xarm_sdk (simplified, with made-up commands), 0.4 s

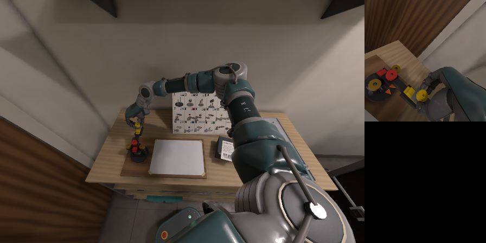R 598 -30 178, 0 0 -100, 36 93 0, 24, tips 16 28 124, 24 68 125, 4 67 125, -10 42 56, -22 42 51. Base. Head -29 50. Camera 122 -41 690, 56 -31 -77, -49 -87 0
arm.set_servo_cartesian([597.8, -30.1, 178.2, -179.9, 0.3, 158.8])
arm.set_gripper_position(212)
arm.move_thumb(16.1, 28.3, 123.5)
arm.move_index(23.7, 67.9, 125.1)
arm.move_middle(4.0, 66.6, 125.3)
arm.move_ring(-10.0, 42.0, 56.0)
arm.move_little(-22.0, 42.0, 50.8)
base.move(0.0, 0.0, 0.0)
head.move(-29.1, 49.9)

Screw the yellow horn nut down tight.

arm.set_servo_cartesian([597.8, -29.1, 176.6, -179.8, 0.2, 184.2])
arm.set_gripper_position(274)
arm.move_thumb(15.2, 24.3, 124.0)
arm.move_index(23.7, 69.8, 125.0)
arm.move_middle(5.4, 69.3, 125.3)
arm.move_ring(-10.0, 39.9, 63.4)
arm.move_little(-21.1, 40.1, 57.0)
base.move(0.0, 0.2, 0.0)
head.move(-29.0, 50.0)
